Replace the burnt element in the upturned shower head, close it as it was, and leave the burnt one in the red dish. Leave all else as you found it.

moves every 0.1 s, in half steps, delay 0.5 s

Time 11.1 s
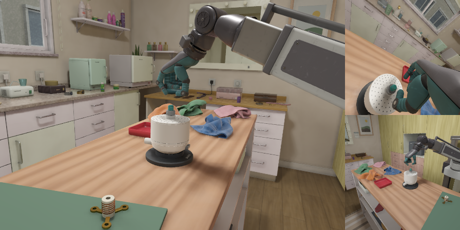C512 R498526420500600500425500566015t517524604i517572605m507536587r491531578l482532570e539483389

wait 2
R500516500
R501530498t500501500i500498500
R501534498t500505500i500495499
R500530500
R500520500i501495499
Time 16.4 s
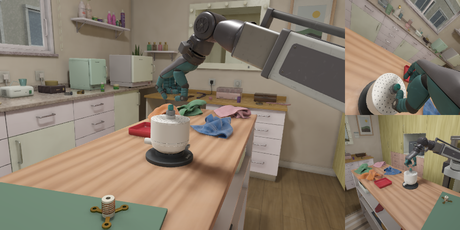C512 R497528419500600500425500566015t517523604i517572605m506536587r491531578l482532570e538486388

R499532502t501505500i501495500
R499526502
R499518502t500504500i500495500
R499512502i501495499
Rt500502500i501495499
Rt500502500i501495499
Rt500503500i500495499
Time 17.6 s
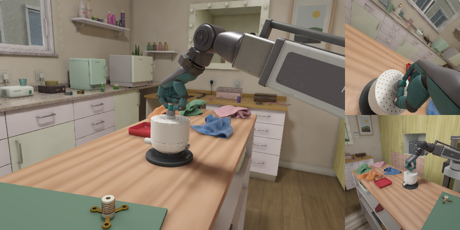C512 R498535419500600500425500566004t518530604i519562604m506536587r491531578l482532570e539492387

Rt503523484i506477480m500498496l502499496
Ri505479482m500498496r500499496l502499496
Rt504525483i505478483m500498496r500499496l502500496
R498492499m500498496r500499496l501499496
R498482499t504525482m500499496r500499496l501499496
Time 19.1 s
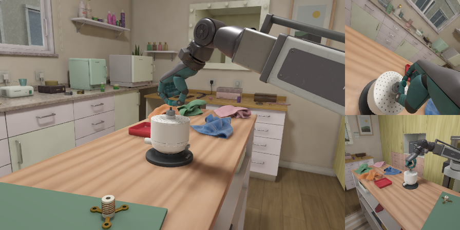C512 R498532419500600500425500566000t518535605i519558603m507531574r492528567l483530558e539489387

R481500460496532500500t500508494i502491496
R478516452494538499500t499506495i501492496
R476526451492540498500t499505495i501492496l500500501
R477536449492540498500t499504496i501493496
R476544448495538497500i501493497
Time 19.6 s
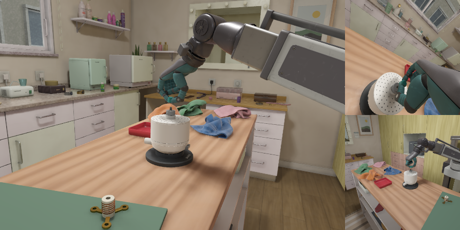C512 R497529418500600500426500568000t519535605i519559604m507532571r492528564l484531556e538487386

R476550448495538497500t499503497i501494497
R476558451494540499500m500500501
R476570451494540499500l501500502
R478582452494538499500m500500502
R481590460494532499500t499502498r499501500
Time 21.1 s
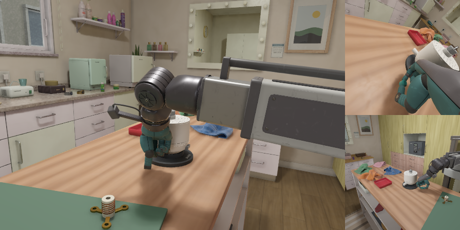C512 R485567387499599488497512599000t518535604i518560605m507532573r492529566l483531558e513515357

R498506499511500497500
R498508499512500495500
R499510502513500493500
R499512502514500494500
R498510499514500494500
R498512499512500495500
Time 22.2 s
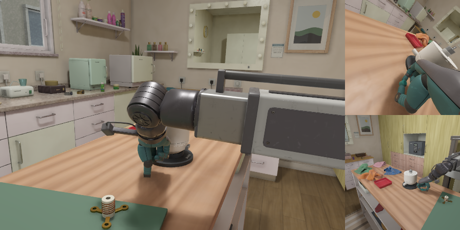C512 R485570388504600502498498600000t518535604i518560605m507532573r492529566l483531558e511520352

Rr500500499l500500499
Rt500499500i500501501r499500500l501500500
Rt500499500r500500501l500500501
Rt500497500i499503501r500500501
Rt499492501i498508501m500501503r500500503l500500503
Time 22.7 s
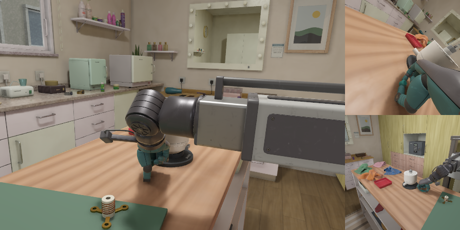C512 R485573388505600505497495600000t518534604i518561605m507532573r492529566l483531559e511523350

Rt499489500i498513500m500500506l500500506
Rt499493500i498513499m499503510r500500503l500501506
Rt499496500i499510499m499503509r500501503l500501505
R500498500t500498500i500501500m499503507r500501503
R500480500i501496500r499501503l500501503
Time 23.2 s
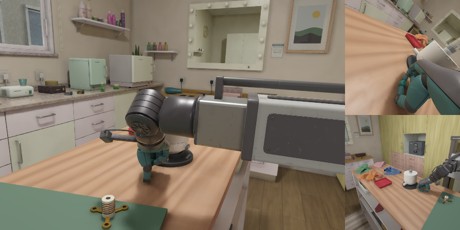C512 R485573388505600505497495600001t518531604i518562606m507532573r492529567l482531559e511523350

R499464502t500500499m500501502r499501503
R501456503t500501500i500497500r499501503l500501502
R501462503r500501503l500501502
R499474502m500500501l500501502
R499486502r500500502
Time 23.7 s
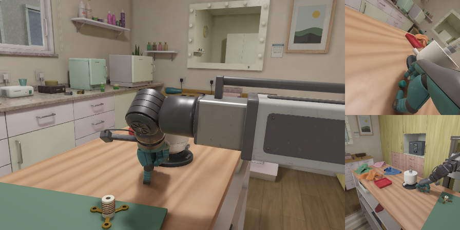C512 R485572387505600505498495600018t517523604i517576605m506536585r492530572l482531565e511523350

R499494502l501500503
hold
Rl500500501
Rl500500501
hold
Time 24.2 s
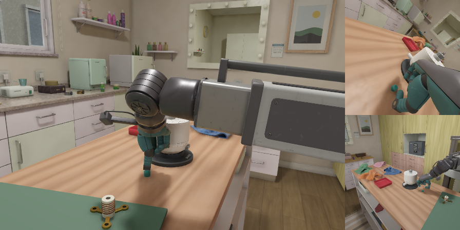C512 R485563388505600505497495600016t517523604i517572606m506536586r491531577l482533568e511516350

Rt501498503i500503505m500502504
Rt501490511i499513512m499512519
Rt500478516i504524514m498539534
Rt498472514i506526509m498560531
Rt498476508i505516503m501552519
Rt498486502i504509499m502535504
Rm502516499
hold
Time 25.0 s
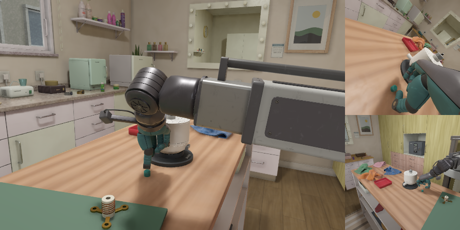C512 R485562388505600505497495600022t518521608i517576611m506538592r491531578l482532570e511515350

R499496502
R499480502
R499460502500502500500
R501432503
R502410508500502500500t500502500i500499501m500498500
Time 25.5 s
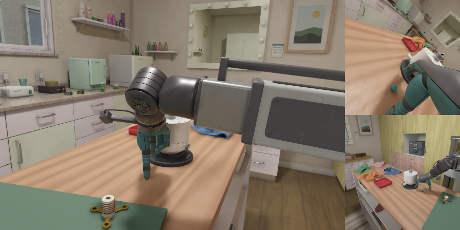C512 R485562388505600505497495600093t516491622i523603619m506602624r491531578l482532570e511515350

R506396514500506500500t500505500i500496502m500495500
R507392520500508500500t500508500i500492502m500491500
R510394528497512501500t500510500i500490503m500490500
R515398540497518501500t500511500i500490502m500489500
R522412557499526502500t500512500m500489500
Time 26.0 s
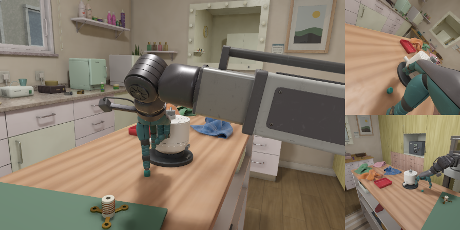C512 R485554388505600505498495600093t515490622i523603619m506605623r491531578l482532570e510508350

R528428570498532504500t500511500i500493501m500488500
R532458581498536504500t500509500i500492501m500488500
R532486583498538504500t499506500i500489501m500489500
R531518578498536504500t499505500i500488500m500495500
R528540567498530504500t500505500m500495500
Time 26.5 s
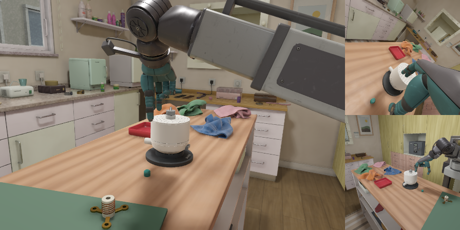C512 R487527394504600503507496600077t515501622i523593622m506594623r491531578l482532570e509485356

R516546543499518502500t500506500
R506540519500508500500t500501500i501500500
R502526505t500500499i500499500
R499514502t500501500
Rt500501500i500498500m500499500
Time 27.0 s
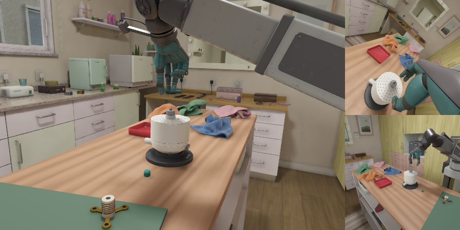C512 R495518413501600500538499593049t515514622i523579623m506577623r491531578l482532570e508477374

Rt500506499i500496500m500497499r500499497l501499498
Rt500502500i500501500m500501500r500500499l500500501
Ri500501500m500501500l500500501
R499502502
hold
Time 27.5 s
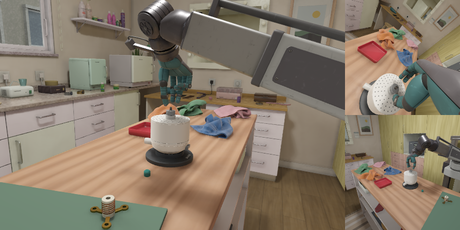C512 R497527418500600500546500589042t515518622i524575623m506575623r491531578l482532570e508484380

hold
hold
R499514502
R498530504t500502500i500498500m500498500
R498534504t500505500i500494500m500495500
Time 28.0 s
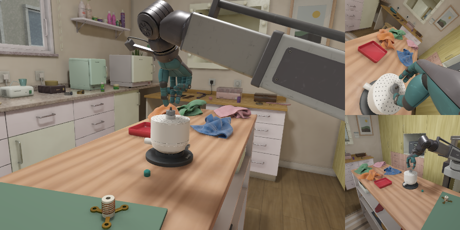C512 R497527418500600500545500589039t515521622i524574623m506574623r491531578l482532570e508484380

R498528504t500509500i500491500m500492500
R499518502t500511500m500490500
R499512502t500504500i500494500m500495500
Rt500500499i500497500m500499500
Rt501512495i499492498m500494497r500500498l501500499
Rt503526489i498487496m500487494r500499496l502499496
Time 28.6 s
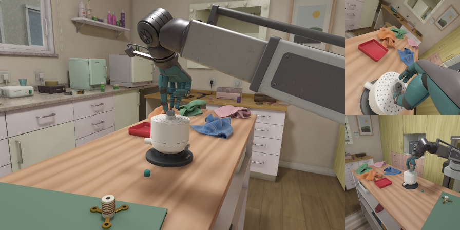C512 R497532419501600500545500589035t515522622i524572623m506573623r491531578l482532570e508488380

Rt504534484i497482494m499482492
Rt503529487i498485495m499485493r500499496l502499496
Rt502523491i498488497m499488495r500499496l502500496
Rr500499496l501499496
Rr500499496l501499496
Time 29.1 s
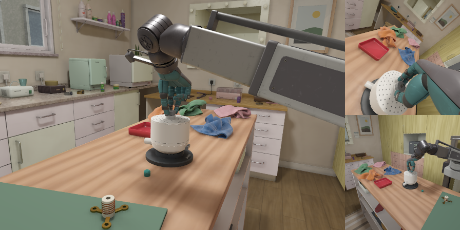C512 R497535419500600500546500589022t515528622i524565623m506566623r491531578l482532570e508490380

Rr500499496l501499496
hold
R500500500500494500500r500499496
R499500502500460500500
R499502502500422500500r500500496l500501499
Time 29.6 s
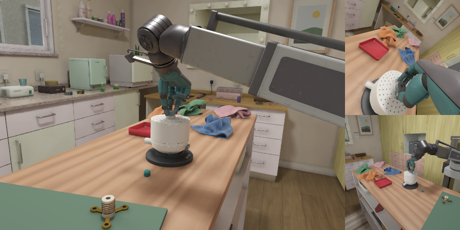C512 R497535419500600500545500589019t515530621i524564623m505566622r492530573l484531563e508490380

R502502501500400500500t502526489i498486496m500486495r500500496
R502502501500396500500t502529487i498484495m500485494
R501502503502396501500t502532485i498483495m500483493r500500497l500501499
R501502503501396503500r500500497
R501502503499394502500i497484495
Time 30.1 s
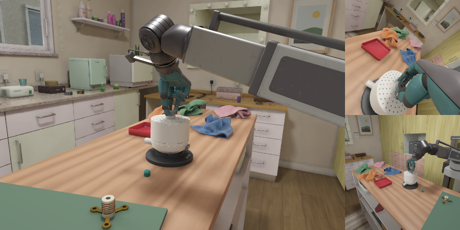C512 R497535419501600500536500593019t516530621i524564623m505566622r492528568l484530559e511490379

R500502504500394500500
R500502504500396500500
R500504504500396500500t501525490i498488497m500488495
R499504506499396502500t500509497i499496499m500496498r500500499
R497502505497402501500t500499500i500501500m500501500r500500501
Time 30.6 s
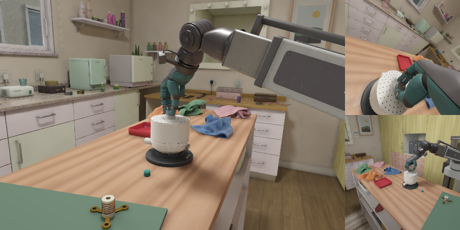C512 R497535418501600500448501586018t516530621i525562623m506565622r492528565l483531556e533491382

R497502505497436501500r500500501
Rt499500500i500501500m500501500r500500499
R498504504500494500500t498501500m500502500r500500499
Rt498499499i500503500m500504500
Rt497495499i500507499m500507500r500500503l500499504
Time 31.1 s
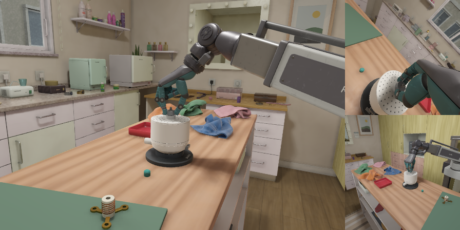C512 R497535418501600501400501510019t517530622i524563623m506565622r492528564l483531556e541491401

Rt497494500i499508500m500505501r499501506l499500505
Ri499505500l499501510
Rt499499500l500500507
R495498502t500501500r500501503l500500506
R478492511r500501503l500500505
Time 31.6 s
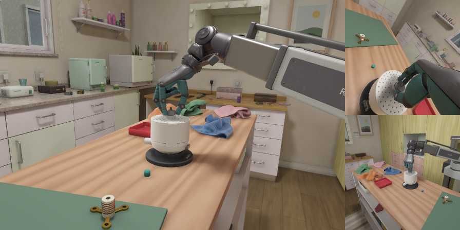C512 R497535419500600500402500481025t517526622i525566623m506567622r492528565l483531556e539491409

R459488517r500501503l500502506
R458492511r500501503l500502504
R462496498r500501503
R473498483t502508499
R482498474t505509499
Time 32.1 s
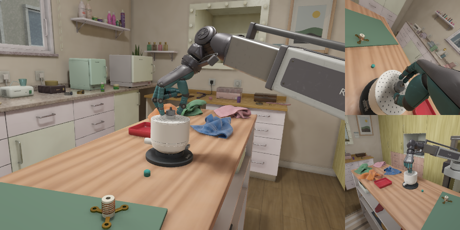C512 R497535419500600500402500481036t515522622i524573623m506573623r491530573l482531565e539491409

R496500470
R505500469t509506500
R517500473t510501501
R526500482t508497501
R528502495t504495501
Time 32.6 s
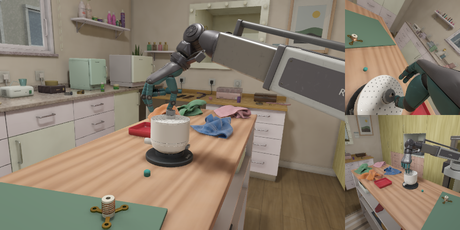C512 R488533420500600500402500481038t511519622i524573623m506573623r492531578l482532570e531489411

R527500505t502493501
R523500517t497494501
R515500526t496495501
R504500530t494496501
R493500530
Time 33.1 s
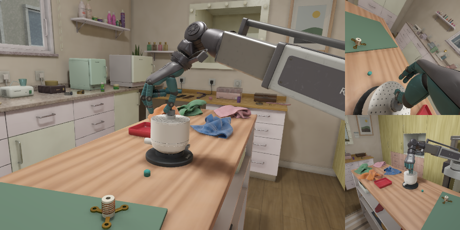C512 R490533414500600500402500481028t518529621i524573623m506573623r492531578l482532570e533489405

R481502526t493500500
R472502519
R469502506t496505499
R469500495t498506499
R475500482t500507499
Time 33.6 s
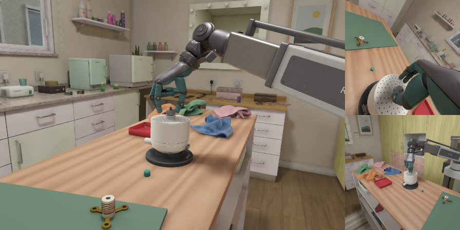C512 R495533418500600500402500481037t520521622i524573623m506573623r492531578l482532570e537489408

R482500474t503508499
R496500470t506507499
R504500471t508505500
R516500475t510500501
R524500481t508496501
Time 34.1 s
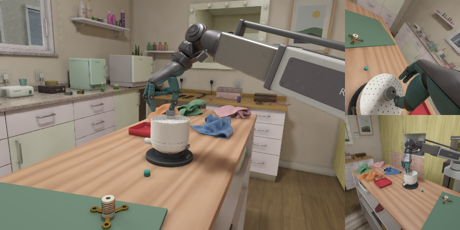C512 R489533421500600500402500481040t510518622i524573623m506573623r492531578l482532570e532489412

R529502493t506493501
R528500506t503491502
R525500518t500491502
R516500525
R504500530t496493501
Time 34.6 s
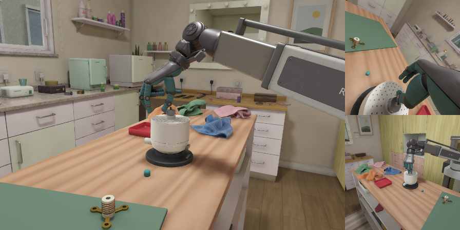C512 R488533415500600500402500481027t513530620i524573623m506573623r492531578l482532570e532489406

R493500530t494496500
R481502526t493498500
R474502518t494502500
R470500504t496504500
R470500493t498507499
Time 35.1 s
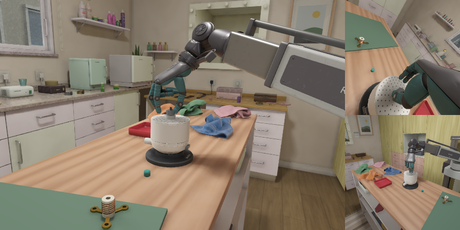C512 R495533416500600500402500481035t521523622i524573623m506573623r492531578l482532570e537489407

R475500484t500508499
R482500474t503509499
R496500470t505507499
R505500469t509506500
R517500473t511502501
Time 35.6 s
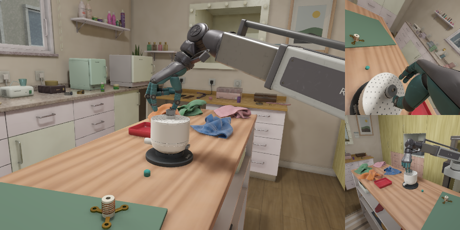C512 R491533421500600500402500481042t513515623i524573623m506573623r492531578l482532570e533488412

R524500481t509496501
R528502495t506494501
R528500506t503491502
R525500518t500492502
R516500525t498492501
